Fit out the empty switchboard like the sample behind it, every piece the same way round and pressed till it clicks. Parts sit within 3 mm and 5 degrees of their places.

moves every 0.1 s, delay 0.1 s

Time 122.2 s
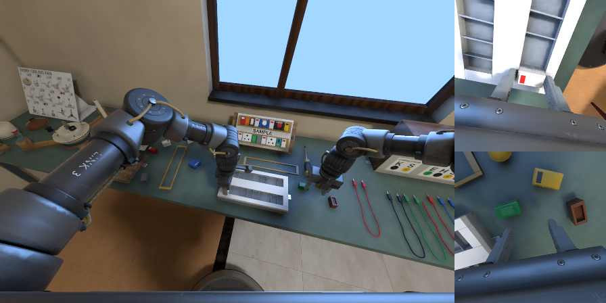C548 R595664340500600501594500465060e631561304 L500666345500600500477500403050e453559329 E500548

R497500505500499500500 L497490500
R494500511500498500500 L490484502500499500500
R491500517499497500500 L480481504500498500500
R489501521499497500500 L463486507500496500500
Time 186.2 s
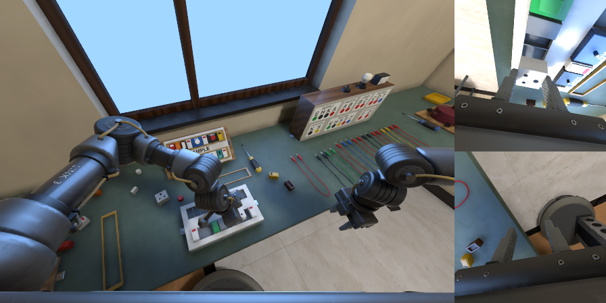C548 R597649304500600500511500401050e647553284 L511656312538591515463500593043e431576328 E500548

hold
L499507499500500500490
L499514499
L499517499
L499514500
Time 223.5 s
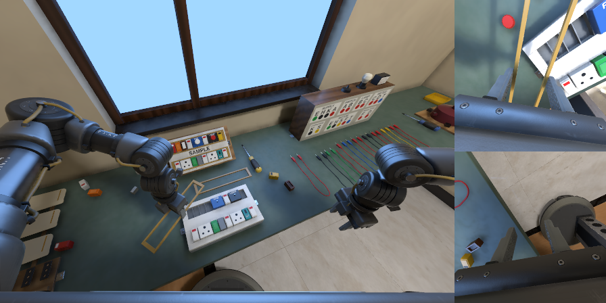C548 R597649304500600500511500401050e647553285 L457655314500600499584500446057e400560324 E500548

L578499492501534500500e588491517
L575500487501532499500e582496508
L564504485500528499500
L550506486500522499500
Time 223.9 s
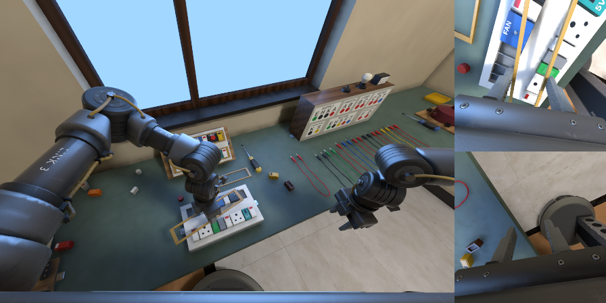C548 R597650304500600500511500401050e647553285 L487655310500600500553500415057e433558331 E500548

L530508490500514500500
L515506495500507500500
L505504499500503500500
hold
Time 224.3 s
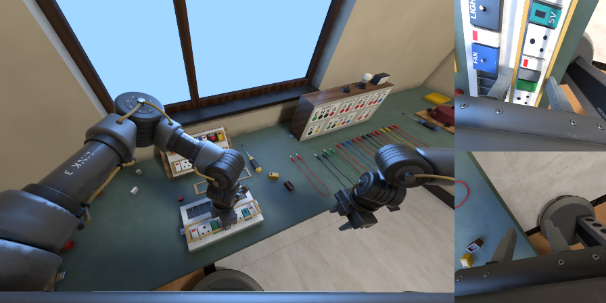C548 R597650304500600500511500401050e647553285 L498658307500600500537500407057e449561330 E500548

L500500499
hold
hold
L499505500500500500490
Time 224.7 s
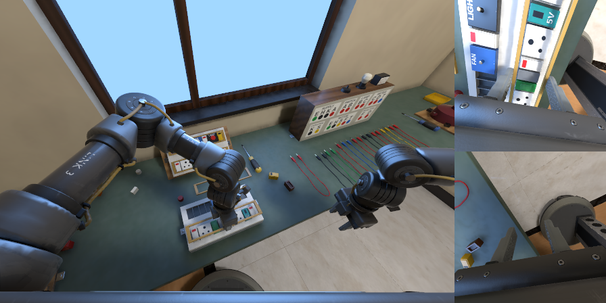C548 R597650304500600500511500401050e647553285 L498658307500600500537500407057e449561330 E500548

L499511500
L499514500
L500512500
L500512500
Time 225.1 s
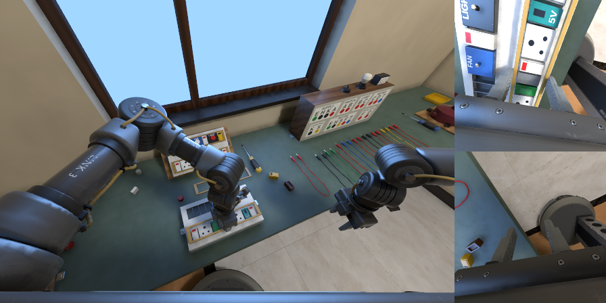C548 R597650304500600500511500401050e647553285 L498662307500600500536500407057e450564330 E500548

L500512500
L500513500
L499514500
L499511500
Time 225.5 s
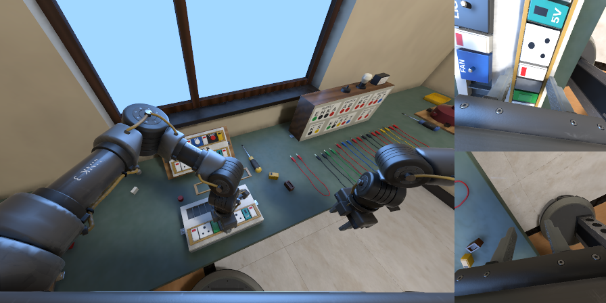C548 R597650304500600500511500401050e647553285 L498667307500600500536500407057e450568329 E500548

L500510500
hold
hold
hold
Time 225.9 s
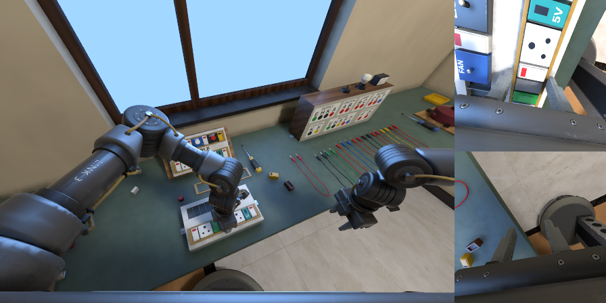C548 R597650304500600500511500401050e647553285 L498667308500600500536500407057e450569330 E500548

L500505500
L500500500500500500510
L500499500500500500507
hold
hold
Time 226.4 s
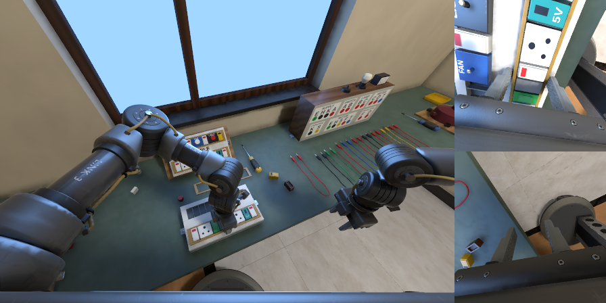C548 R597650304500600500511500401050e647553284 L498667307500600500536500407064e450568329 E500548

L499498499
L499494500500499499500
L498487501500498499500
L491475502500493500500
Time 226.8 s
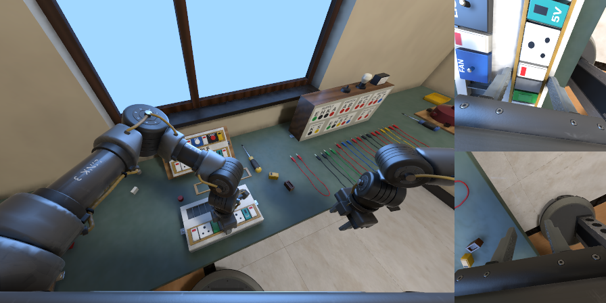C548 R597650304500600500511500401050e647553285 L498666307500600500537500407064e449568329 E500548

L481465502500487500500
L464463505500475500500
L448470507500465500500e447475503
L434482508500455501500e434483499
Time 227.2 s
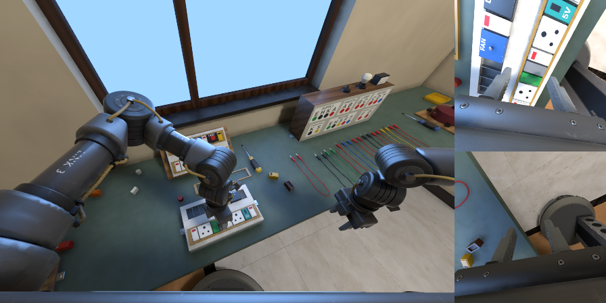C548 R597650304500600500511500401050e647553285 L491654308501600500552500415064e441559331 E500548

L428493506499451500500e425492492
L425499503499448500500e419498485
L425501499499447500500e419498478
L425500496500447501500
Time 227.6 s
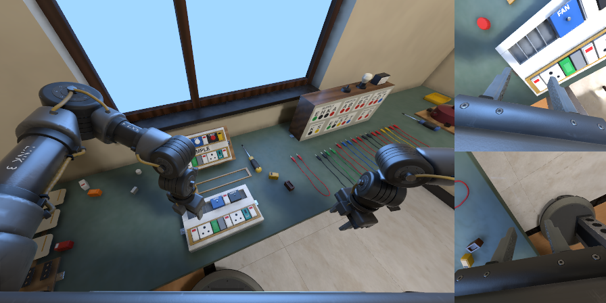C548 R597649304500600500511500401050e647553284 L465649310501600500593499462064e413555328 E500548

L425501493500448501500
L425500491500448501500
L425500488500448500500
L426500485500448500500e429496435
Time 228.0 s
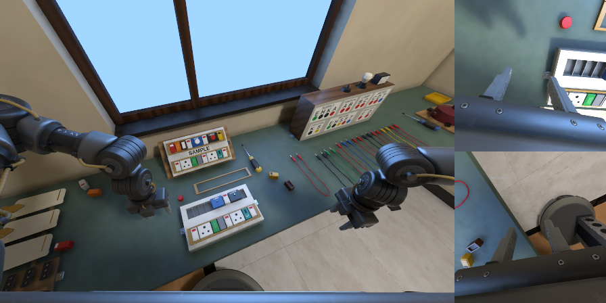C548 R597649304500600500511500401050e647552284 L432649308500600500592500540064e374554308 E500548

L427500483500448500500
L428500480500448501500
L432500478500450501500
L442500479500458500500
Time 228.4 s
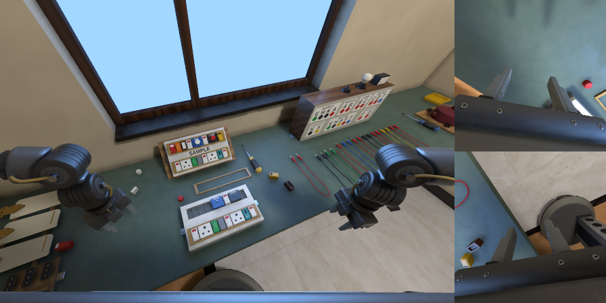C548 R597650304500600500511500401050e647553285 L404649301500600500544500590064e351554279 E500548

L455500483500467500500
L472500489499479500500
L485500495499488501500
L495500499
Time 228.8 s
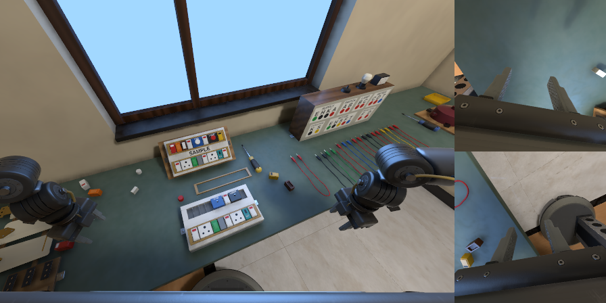C548 R597649304500600500511500401050e648553285 L389649295501600500506500600064e345554263 E500548

hold
hold
hold
B504500505
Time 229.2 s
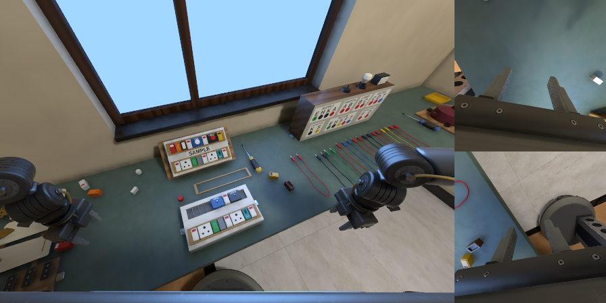C548 R597650304500600500511500401050e647553285 L387649295500600500503500600064e344554262 E500548

B514500518
L500501500 B528501536
R499501504499499500500 L499502502 B540502552
R498501506 B547503561
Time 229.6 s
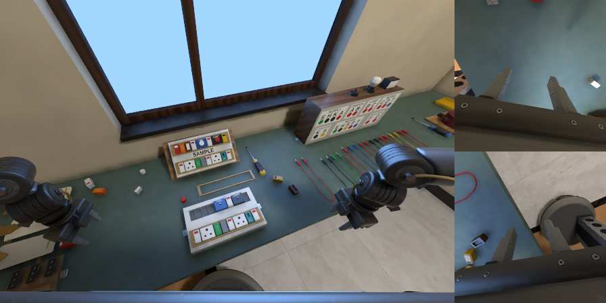C548 R597649305500600501511501401050e645553292 L387649295500600500503500600064e342555262 E500548

B548503562
L499500499 B544502556
B534501542
B519501524
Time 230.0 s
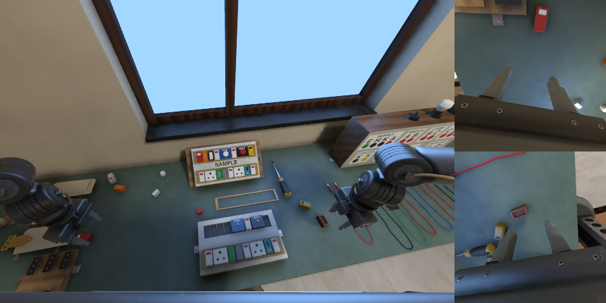C548 R597650304500600500512500401050e647553284 L387650294500600499503501600064e344554260 E500548

R501499496 L501498498
R502499495 L501498498501500500500
R501499496
hold
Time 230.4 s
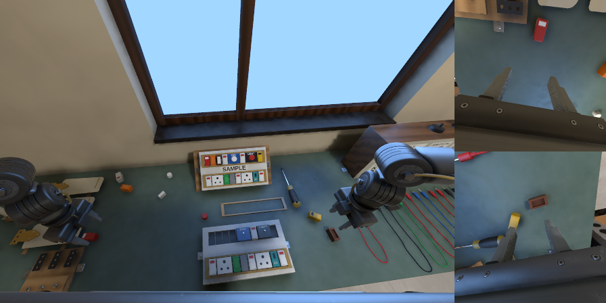C548 R597649304500600500512500401050e647553285 L387650294500600500503500600064e344555261 E500548

L500501502
hold
hold
hold
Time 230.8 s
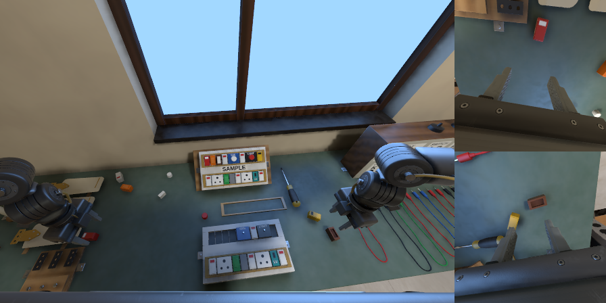C548 R597650304500600500512500401050e647553284 L388650294500600500503500600064e344554261 E500548

R501503498500500500510 L497502499500500500475
R502508498500499500500 L492508501
R506517496500498500500 L481517503
R510525493500497500500 L470525504
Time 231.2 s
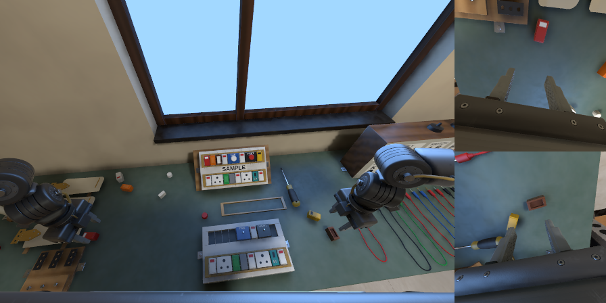C548 R597651304500600500512500401058e647553285 L386651295500600500503500600045e344555261 E500548

R512530490500497500500 L464530503
R511530489500497500500 L464530503
R509523492501497500500 L473522503
R506514496 L484513502
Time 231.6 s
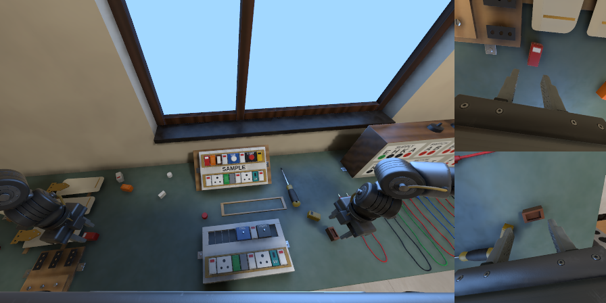C548 R601661301500600500516500401060e649559281 L374661296500600500503500600039e343558257 E500548

L494505501
hold
R500500500
hold
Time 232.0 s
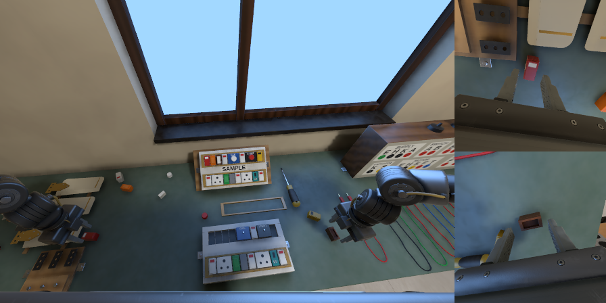C548 R603665300500600501518500402060e650561279 L370665297500600500503500600039e343558256 E500548

hold
L500506500
L500513500
L499518500500499500500
L499518501
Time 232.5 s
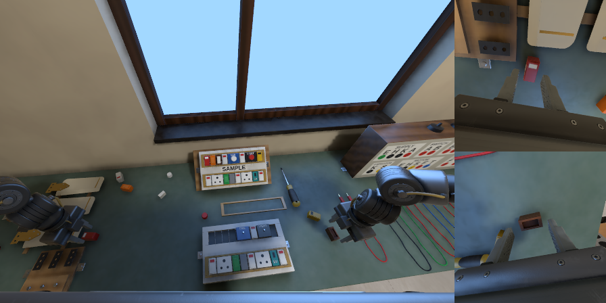C548 R603665300500600501518501402060e650561280 L370667297500600500503500600039e343559257 E500548

L500513501
L500508500500500500479
hold
hold
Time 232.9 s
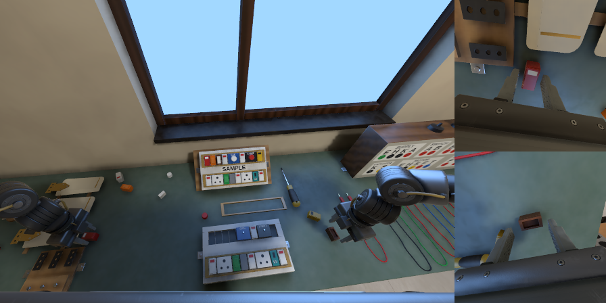C548 R603665300500600501518500402060e650561279 L370673297500600500502500600028e344561260 E500548

hold
L500499500
L501494500
L503486501
L510474503500503500500
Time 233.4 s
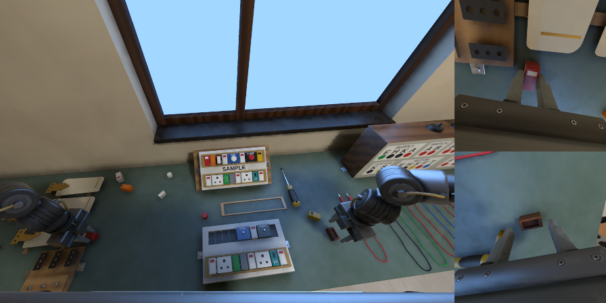C548 R603665300500600500518500402060e650561279 L370671297500600500502500600022e344560259 E500548

L520465506500507500500
L537466511500514500500
L553472515500519500500
L567484519500524501500
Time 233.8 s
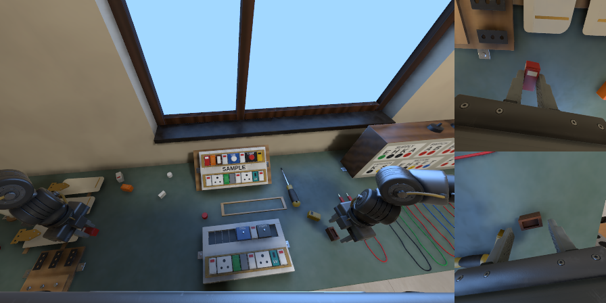C548 R603665300500600501518501402060e650561280 L377661299500600500511499599022e344558260 E500548

L574494519500526500500
L579499516499528500500e542506580
L580500512499527500500e552506580
L580500507500527500500e560507576
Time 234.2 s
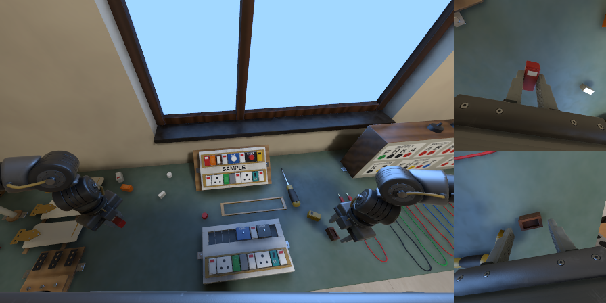C548 R603665300500600500518500402060e650561279 L404657306500600500543500590022e354559285 E500548

L580500502500527500500e568507570
L581500497500528499500e577510562
L580500492500528500500e585509556
L579500486500528499500e592500548
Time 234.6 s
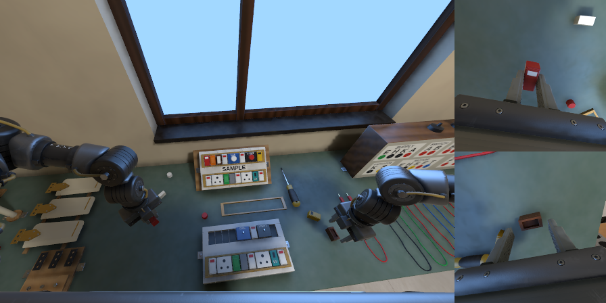C548 R603665300500600501518500402060e650561279 L435657307499600500573500568022e381562313 E500548

L578500482500528500500e600496540
L576499479500527500500e600499527
L573500477500526500500e595504515
L562499479500522499500e582494506
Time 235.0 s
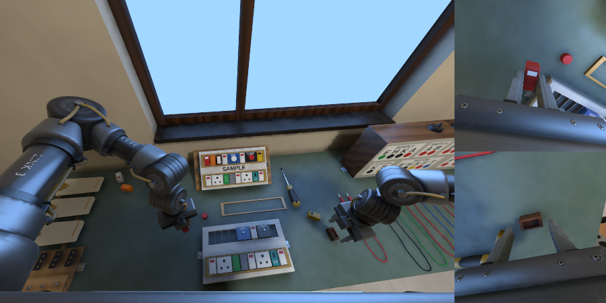C548 R603665300500600500518500402060e650561279 L465657301499600500593500537022e419562329 E500548

L549500483500518499500e566490501
L530499489500511500500
L515500494499506500500
L505500498
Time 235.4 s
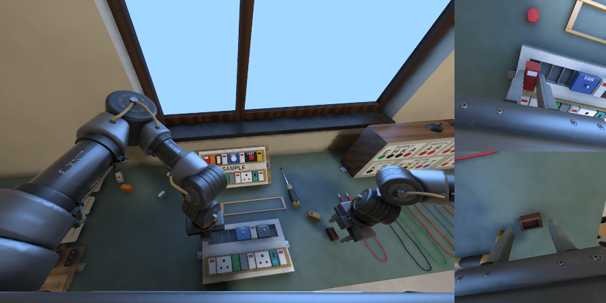C548 R603665300500600501518501402060e649561280 L485657294499600501599500513022e445560331 E500548

hold
hold
L500499500
hold
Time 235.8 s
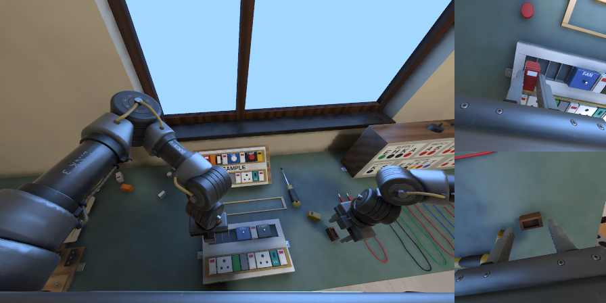C548 R603665300500600500518500402060e650561279 L487657294500600500599500511022e447561330 E500548

R499503500 L499503500500500500490
R498509499499499500500 L498511501
R498515499 L498516501
R499518499 L499516501
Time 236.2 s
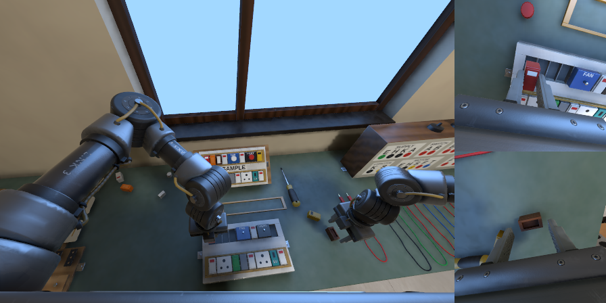C548 R602666300500600500518500402060e649562280 L486658294500600500599500511022e446562330 E500548

R499516499 L499513500
R499510499 L500512499501501500500
R499505500501499500479 L500513500
R500502500e499498502 L500513500
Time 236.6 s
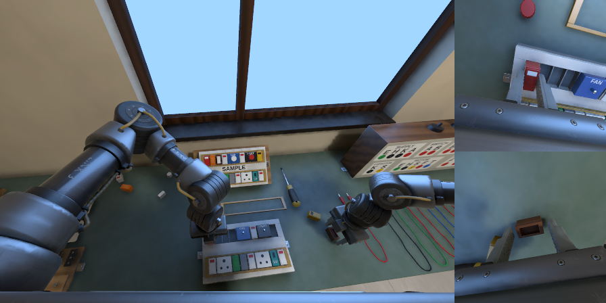C548 R602672299500600499519499402060e648566282 L486664294500600500599500511022e445567330 E500548

Re499499501 L500512500
L500511500
L500512500
hold
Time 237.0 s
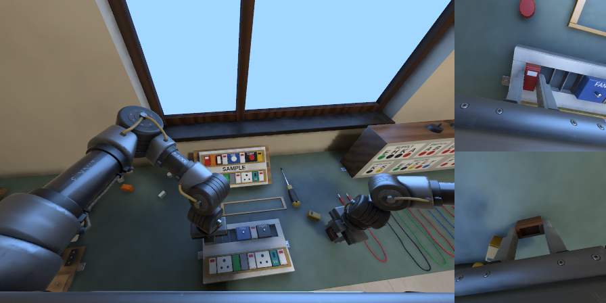C548 R602673300500600500520500402044e648566282 L486667295500600500599500510022e445570330 E500548

hold
L500506500
L500501500500500500510
L500500500500500500507
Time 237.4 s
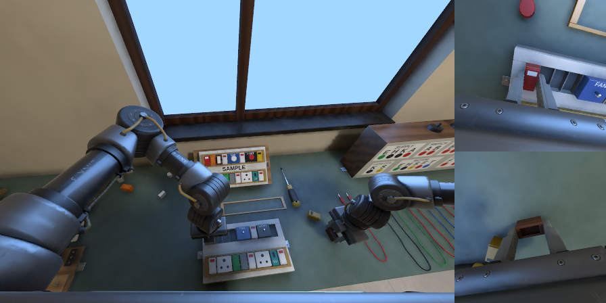C548 R602673299500600500520500402044e648566282 L486666295500600500599500510022e445569330 E500548

L500499500
hold
L500498500
R497494501 L500495500
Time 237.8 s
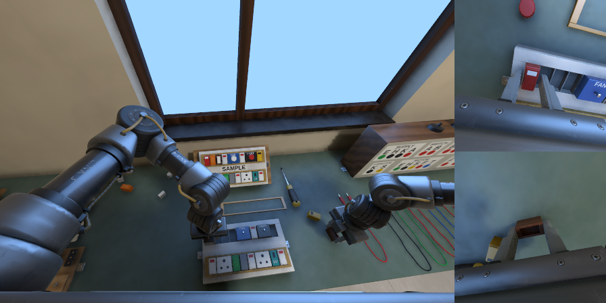C548 R602673299500600500520500402044e648565282 L486666294500600501599500510032e445569329 E500548

R492486503 L500490500
R480473507500501500500 L498483501
R466464511 L493480503500500500531
R449460516499501500500e467479551 L482485510500501500500
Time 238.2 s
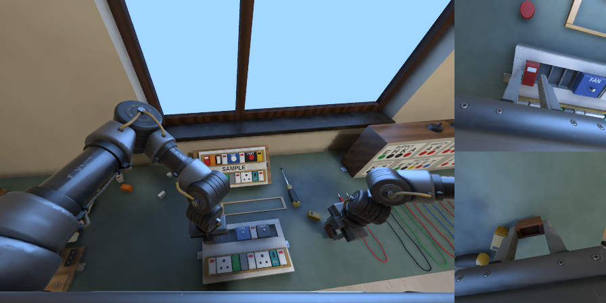C548 R595664302500600501519501402044e645562287 L485660295500600501599500510029e444564330 E500548

R436463519499501500500 L469493516499502500500
R428476519499502500500 L453499525499504500500e441490500
R425488516 L443501530500504500500e427490496
R425497509500502500500 L438500533500505500500e420489489
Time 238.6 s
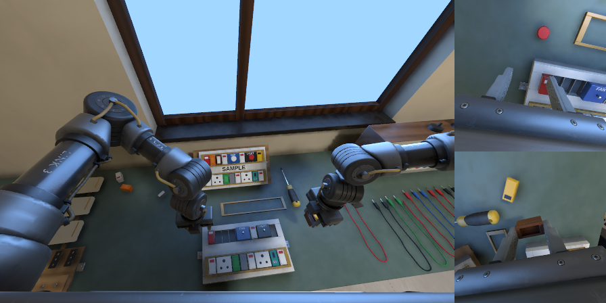C548 R573654308500600500517500401044e630556305 L473659301500600500600500507060e432561331 E500548

R424499504 L436500533500505500500e418489482
R424501498500502500500 L435500534500505500500
R423500494500502500500 L435500534501505500500
R424500487500502500500 L435500535500505500500
